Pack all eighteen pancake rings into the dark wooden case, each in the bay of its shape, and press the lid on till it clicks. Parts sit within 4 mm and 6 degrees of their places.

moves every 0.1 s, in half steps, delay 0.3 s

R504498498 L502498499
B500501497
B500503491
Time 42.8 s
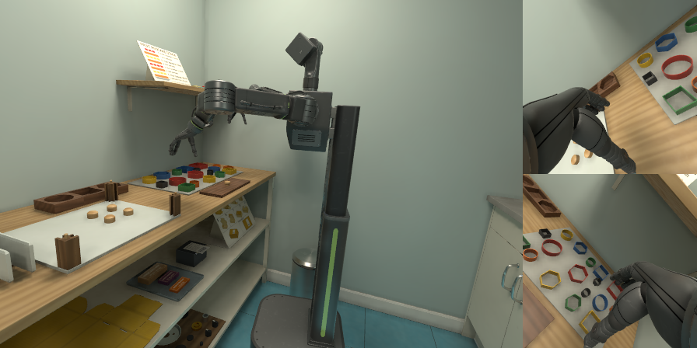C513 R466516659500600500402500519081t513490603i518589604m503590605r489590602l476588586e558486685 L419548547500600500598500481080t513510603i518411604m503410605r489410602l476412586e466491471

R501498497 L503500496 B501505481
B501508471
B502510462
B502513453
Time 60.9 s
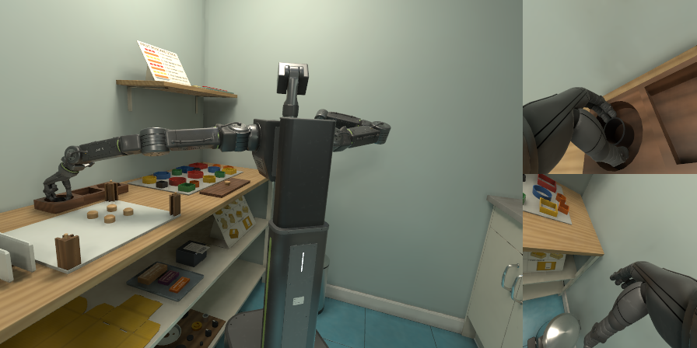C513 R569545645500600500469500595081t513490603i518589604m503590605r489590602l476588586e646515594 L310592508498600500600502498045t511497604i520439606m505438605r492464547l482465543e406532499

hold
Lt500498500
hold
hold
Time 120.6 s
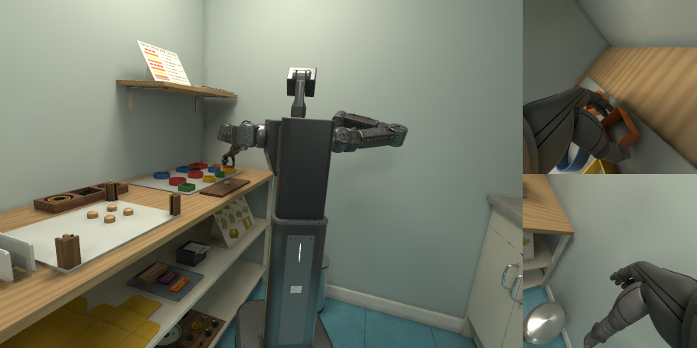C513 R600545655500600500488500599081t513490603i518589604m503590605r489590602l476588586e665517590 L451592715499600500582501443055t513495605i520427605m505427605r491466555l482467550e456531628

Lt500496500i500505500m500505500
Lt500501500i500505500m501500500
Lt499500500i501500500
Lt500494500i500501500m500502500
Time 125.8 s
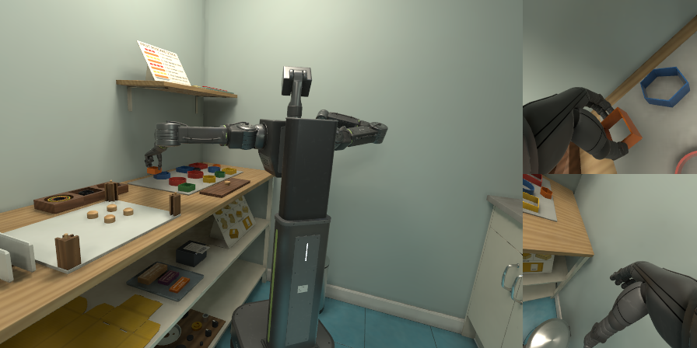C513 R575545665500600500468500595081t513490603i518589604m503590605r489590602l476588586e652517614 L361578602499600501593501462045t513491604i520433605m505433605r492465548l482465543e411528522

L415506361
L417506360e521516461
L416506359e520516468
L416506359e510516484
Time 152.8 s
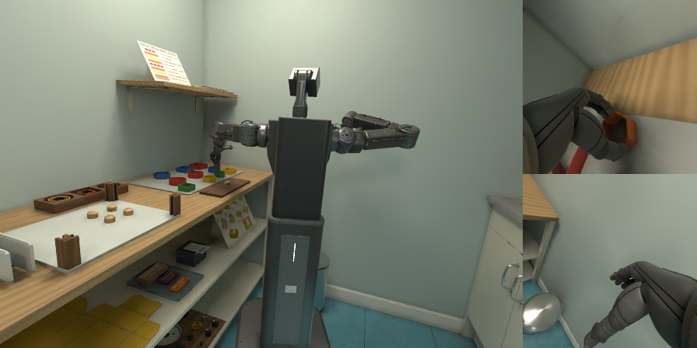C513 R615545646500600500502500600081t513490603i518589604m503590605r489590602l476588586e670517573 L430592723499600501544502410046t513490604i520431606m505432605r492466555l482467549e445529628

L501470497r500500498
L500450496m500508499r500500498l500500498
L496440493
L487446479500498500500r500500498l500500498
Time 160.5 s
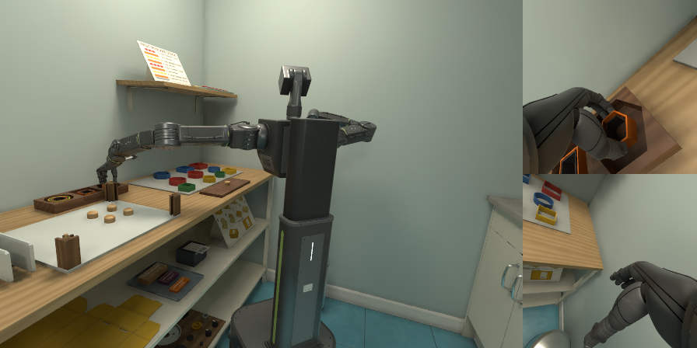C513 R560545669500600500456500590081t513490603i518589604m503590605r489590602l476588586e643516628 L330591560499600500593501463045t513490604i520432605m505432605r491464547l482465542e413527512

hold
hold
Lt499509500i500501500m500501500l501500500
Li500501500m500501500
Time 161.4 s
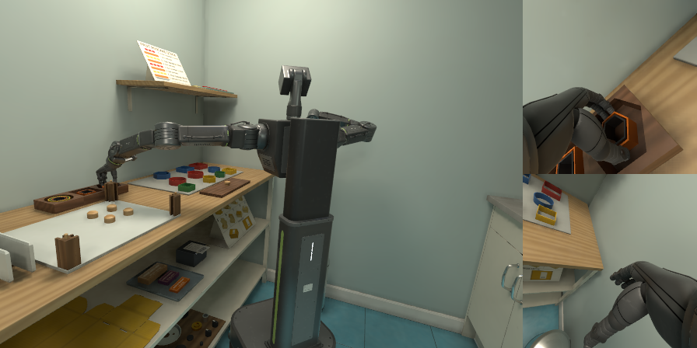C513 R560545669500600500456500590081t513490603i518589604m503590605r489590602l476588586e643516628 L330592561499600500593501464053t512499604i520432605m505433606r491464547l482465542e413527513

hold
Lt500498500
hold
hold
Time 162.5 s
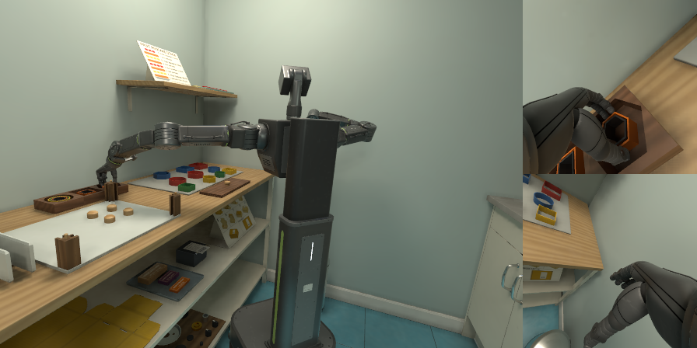C513 R560545669500600500456500590081t513490603i518589604m503590605r489590602l476588586e643516628 L330590561499600500593501464061t512499604i520425605m505425605r491466552l483467547e413527513

L546472511502524499500
L584478521502544499500e530518438
L618482530502562499500e540530424
L643486536502574499500
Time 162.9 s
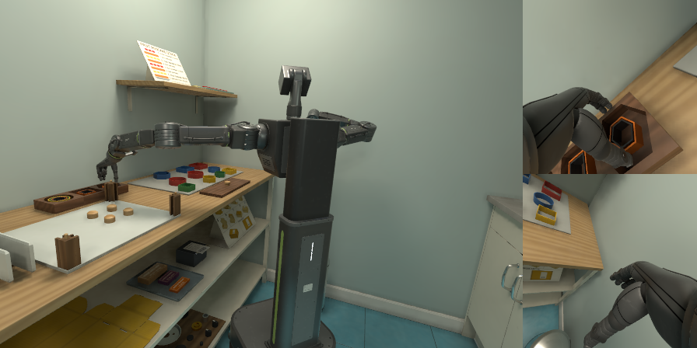C513 R560545669500600500456500590081t513490603i518589604m503590605r489590602l476588586e643516628 L334584562499600500590501457072t512503604i520419605m506418605r491466555l482467550e414527509

L652490540502580499500
L654494539502582499500
L654498539501584497500
L654502539501584497500e525518470
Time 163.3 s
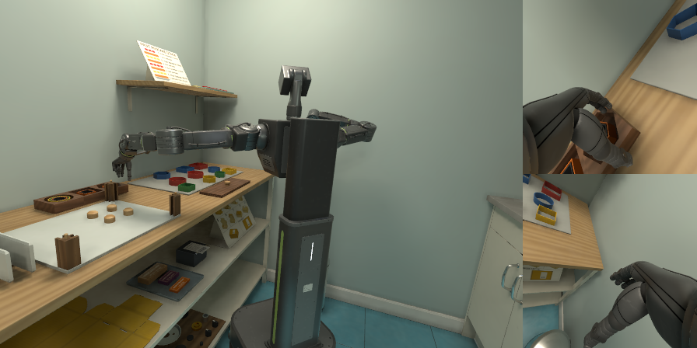C513 R560545668500600500456500590081t513490603i518589604m503590605r489590602l476588586e643516628 L355582568498600501566502425072t512503604i520419605m506418605r491466555l482467550e421532497

L654504539501582497500e519518479
L654506539501582497500e513516487
L656510539501582497500e506510495
L655514541501584497500e497504504
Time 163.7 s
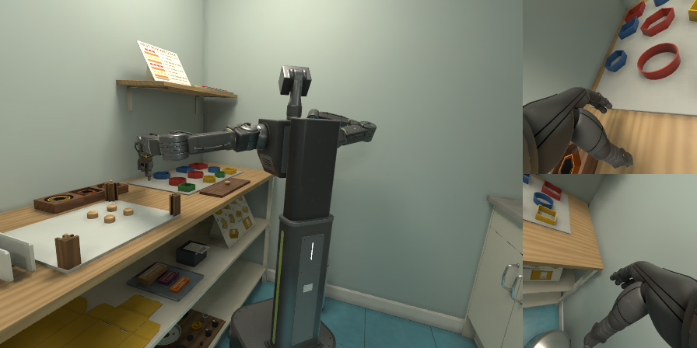C513 R560545669500600500456500590081t513490603i518589604m503590605r489590602l476588586e643516628 L377582574499600501531501405072t512503604i520419605m506418605r491466555l482467550e426535491

L648518538501580497500
L623520530501566497500
L589520521500548496500
L552514510
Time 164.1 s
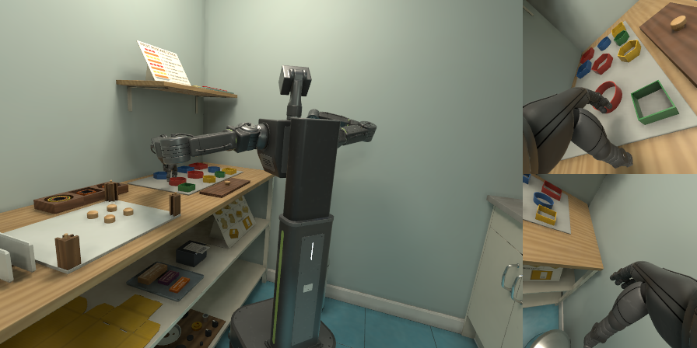C513 R560545669500600500456500590081t513490603i518589604m503590605r489590602l476588586e643516628 L402584581499600501485501401072t512503604i520419605m506418605r491466555l482467550e426536490

L524508504501512497500
L509502500
hold
hold
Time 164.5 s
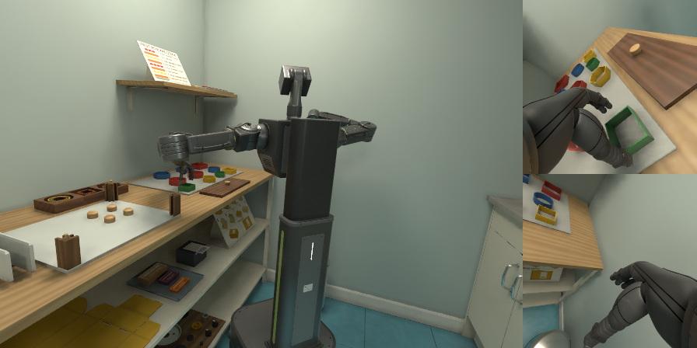C513 R560545669500600500456500590081t513490603i518589604m503590605r489590602l476588586e643516628 L413587584501600501465501406072t512503604i520419605m506418605r491466555l482467550e425535492

L502498499
L502504499
L504516498
L505524497
L505528497
L504522498
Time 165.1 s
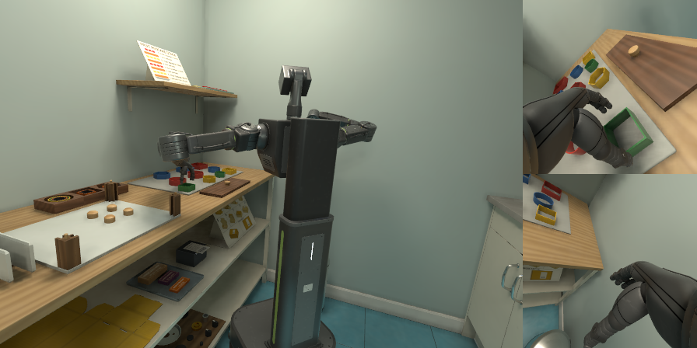C513 R560545669500600500456500590081t513490603i518589604m503590605r489590602l476588586e643516628 L413588584501600502465502407072t512503604i520419605m506418605r491466555l482467550e424534493

hold
hold
hold
hold
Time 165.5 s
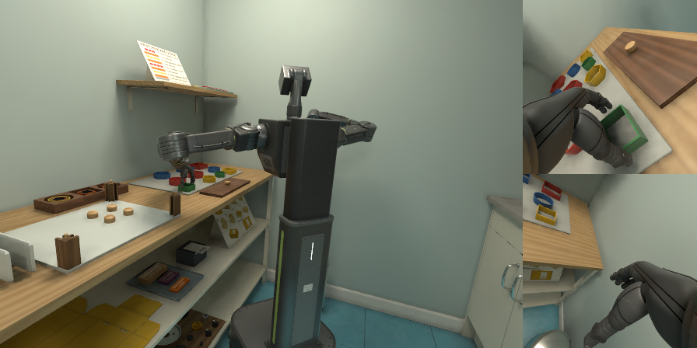C513 R560545669500600500456500590081t513490603i518589604m503590605r489590602l476588586e643516628 L414592584501600502465502406072t512503604i520419605m506418605r491466555l482467550e424534493

Lt500494500i500506500m500505500
hold
Lt500494500i500506500m500505500
Lt500495500i500506500m500505500
Lt500495500i500506500m500505500
Lt500499500i500501500m500505500
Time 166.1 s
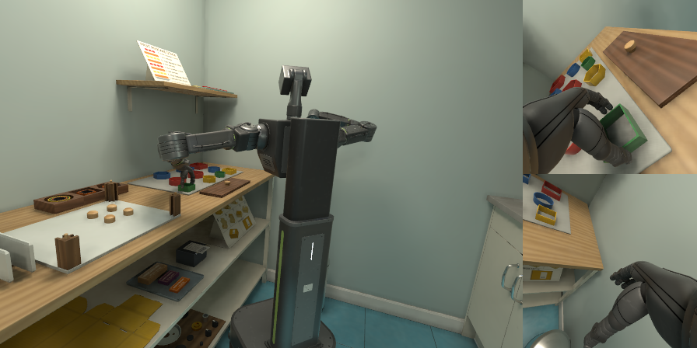C513 R560545669500600500456500590081t513490603i518589604m503590605r489590602l476588586e643516628 L414592584501600502465502406062t512498604i520424605m506422605r491466555l482467550e424534493

Lm500505500
Lt501495500i500503500m500501500
Lt501488500i500506500m500503500r500500498l500500498
Lt501483499i499508500m500505499
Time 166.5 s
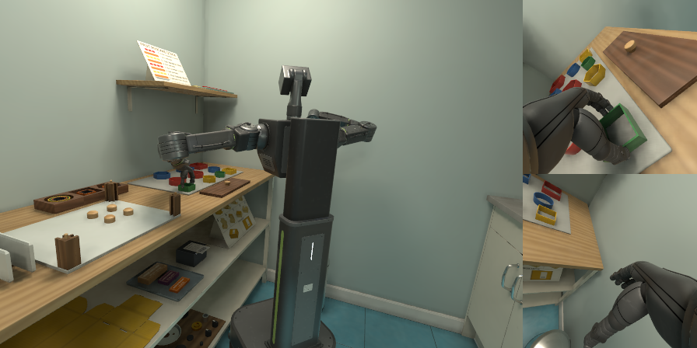C513 R560545669500600500456500590081t513490603i518589604m503590605r489590602l476588586e643516628 L414592584501600502465502406058t512497604i520427605m506427605r491466555l482467550e424534493

L502492499r500500498
L502478499t500484499i499509500m499507499r500500498l501500498
L501460497r500500498
L501444497r500500498l501500498e504504496
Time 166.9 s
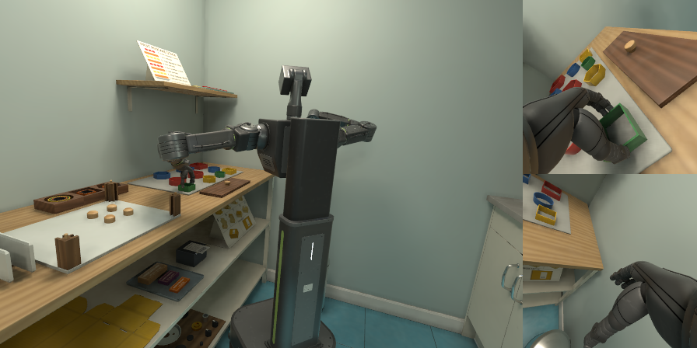C513 R560545669500600500456500590081t513490603i518589604m503590605r489590602l476588586e643516628 L414592584501600502465502406055t513495604i520427605m506427605r491466553l482467548e424534493

L490442494500496500500e507508492
L474452484500488500500r500500498l500500498e512512487
L445462470500474500500e519514479
L411466451499456498500
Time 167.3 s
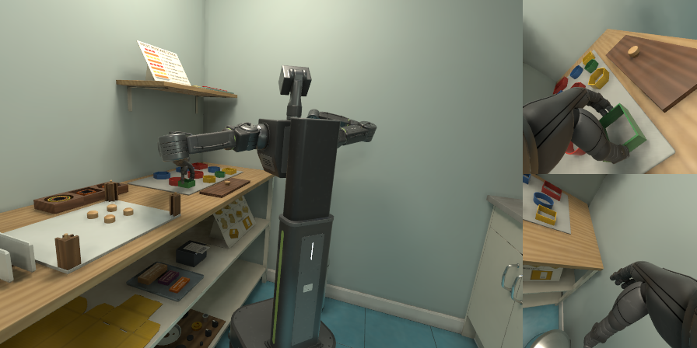C513 R560545669500600500456500590081t513490603i518589604m503590605r489590602l476588586e643516628 L413584584501600502465502406055t512495604i520427605m505427605r492466551l483467546e425535492

L382464438500444500500r500499498l500499498
L369462429498436501500
L362462426498434501500e512502487
L362460426498432501500e507500492
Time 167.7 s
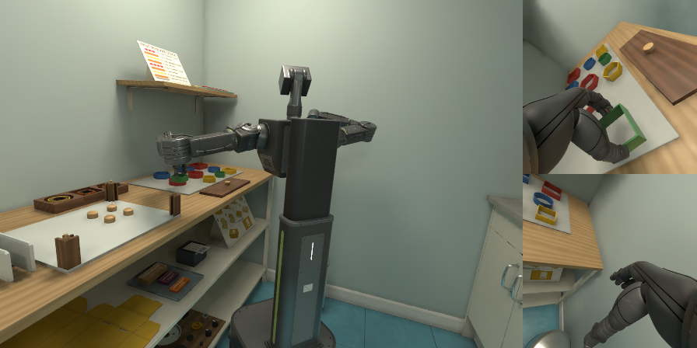C513 R560545669500600500456500590081t513490603i518589604m503590605r489590602l476588586e643516628 L398577576501600502489502401055t512495604i520427605m505427605r492466549l482466544e428537488

L362460426498432501500r500499499l500499499e498498501
L363458428499434503500e489492510
L363462428499434503500e485486514
L363468428499432503500e478484522
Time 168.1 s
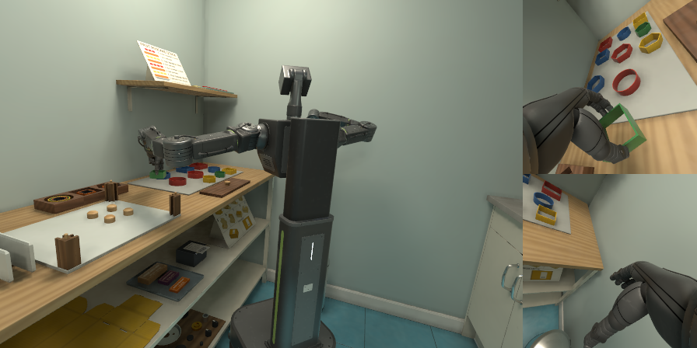C513 R560545669500600500456500590081t513490603i518589604m503590605r489590602l476588586e643516628 L376571564501600502527501404055t512495604i520427605m505427605r492465548l482466543e430537487

L362480426499432503500
L360488425497430504500
L360496425497432504500
L360500425497430504500
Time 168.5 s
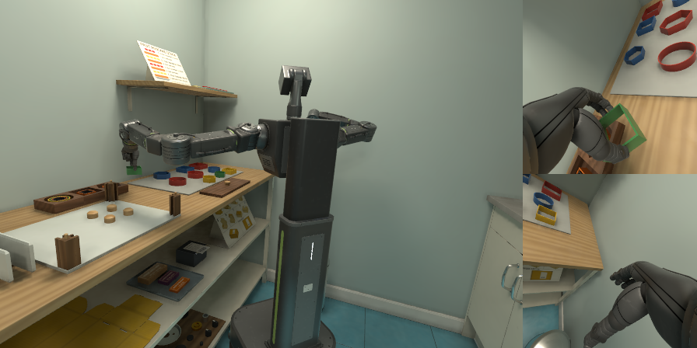C513 R560545669500600500456500590081t513490603i518589604m503590605r489590602l476588586e643516628 L356567553501600502556501417055t512495604i520427605m505427605r492464548l482465543e426534490

L372524432499436503500
L390564441497444504500
L414586453497458504500
L440580465497470504500
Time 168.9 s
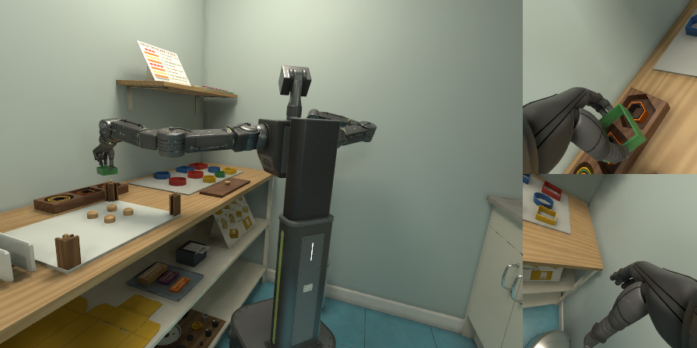C513 R560545669500600500456500590081t513490603i518589604m503590605r489590602l476588586e643516628 L331568540501600502585500448055t512495604i520427605m505427605r492464548l482465543e420529499

L463556476497480504500
L482534487
L493520495497496504500
hold
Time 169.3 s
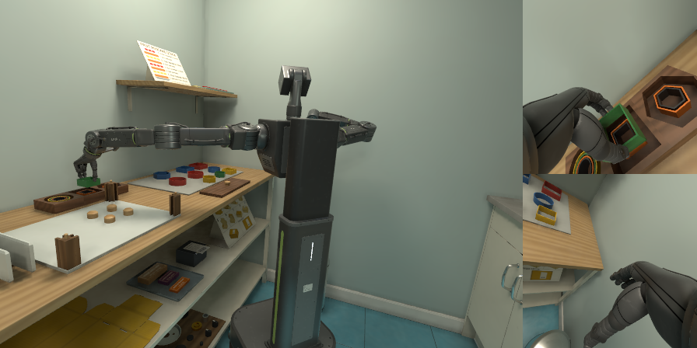C513 R560545669500600500456500590081t513490603i518589604m503590605r489590602l476588586e643516628 L321581535501600501593500463055t512495604i520427605m505427605r492464548l482465543e414527509

hold
hold
hold
L504498498
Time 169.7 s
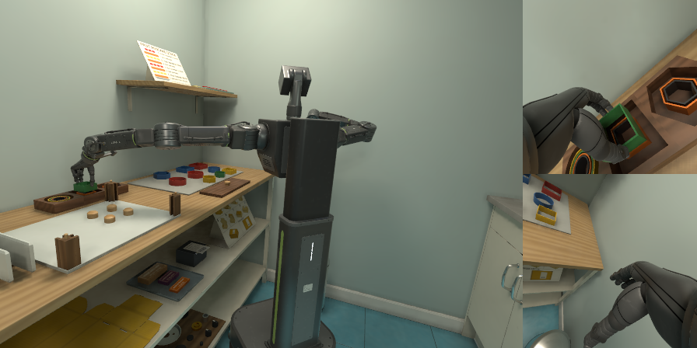C513 R560545669500600500456500590081t513490603i518589604m503590605r489590602l476588586e643516628 L320583534499600500593501464055t512495604i520427605m505427605r492464548l482465543e413527511

L504498500500498500500
L504500500
L505504502
L504510500501498502500
L504512498
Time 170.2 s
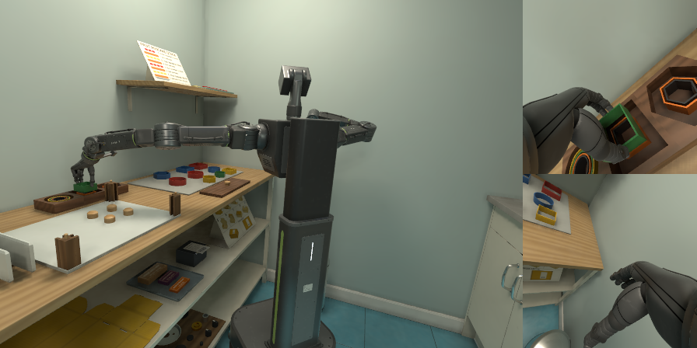C513 R560545669500600500456500590081t513490603i518589604m503590605r489590602l476588586e643516628 L320583534499600500593501464055t512495604i520427605m505427605r492464548l482465543e414527511

L504512498
L504512498500500500500
L502512499
L502512499
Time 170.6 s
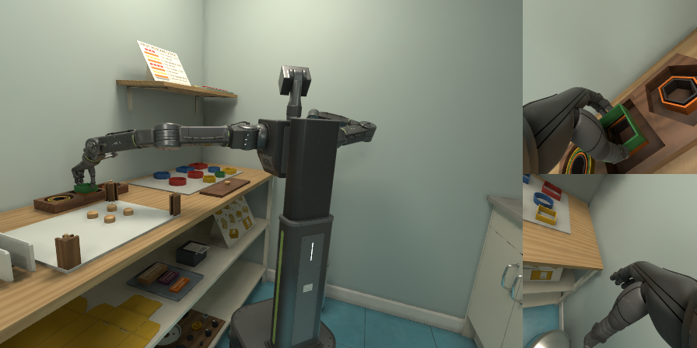C513 R560545669500600500456500590081t513490603i518589604m503590605r489590602l476588586e643516628 L320585534499600501594501465055t512495604i520427605m505427605r492464548l482465543e414528511

L502512499
L504512498
L504512498
L502512499
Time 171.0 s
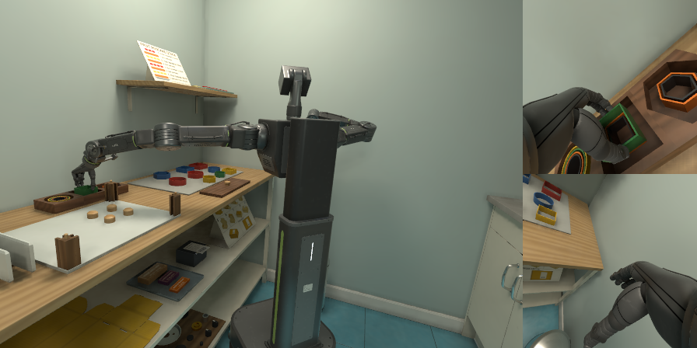C513 R560545669500600500456500590081t513490603i518589604m503590605r489590602l476588586e643516628 L320588535499600501594501465055t512495604i520427605m505427605r492464548l482465543e413528512

L500512500
L498512501
L496508502
hold
